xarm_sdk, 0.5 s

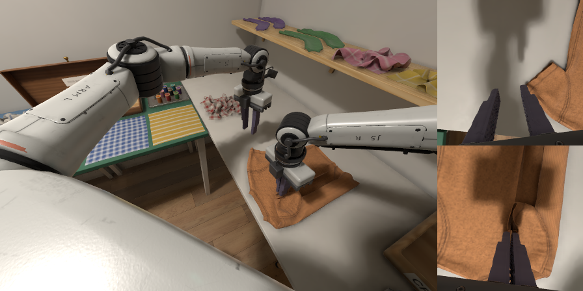R 412 -77 814, -1 -21 -98, -69 -71 16, 3. L 600 96 872, 2 -10 -99, -43 -90 8, 35. Base. Head 24 49. Camera 141 31 1281, 60 26 -76, 41 -91 0
right.set_servo_cartesian([411.9, -77.5, 814.2, 170.9, -8.1, -42.7])
right.set_gripper_position(17)
left.set_servo_cartesian([600.4, 96.2, 871.6, 175.1, -3.7, -25.1])
left.set_gripper_position(233)
base.move(0.0, 0.0, 0.0)
head.move(24.0, 49.3)

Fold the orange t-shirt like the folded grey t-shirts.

right.set_servo_cartesian([420.1, -68.5, 808.9, 164.4, -5.7, -43.0])
right.set_gripper_position(117)
left.set_servo_cartesian([600.4, 96.2, 871.5, 175.1, -3.7, -25.1])
